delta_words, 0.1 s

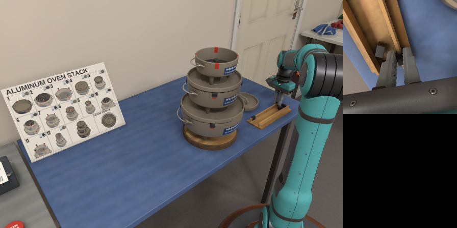R 529 727 1160, 0 100 0, -57 0 82, 12. Camera 762, -1 57 82, 100 1 0

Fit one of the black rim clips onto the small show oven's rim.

R up 20 tipaway 0 close 12
